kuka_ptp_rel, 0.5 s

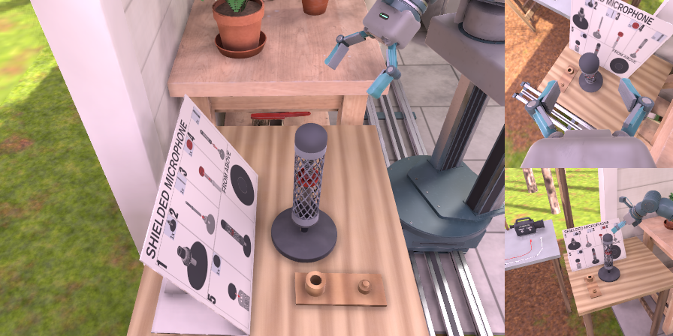R joints -32 112 61 63 -13 -70 -162, 661 328 389, 66 17 -73, 24 -97 -1, 96. Torso joints 588. Camera 974 859 794, -17 -68 -71, -96 29 -4

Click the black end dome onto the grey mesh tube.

END
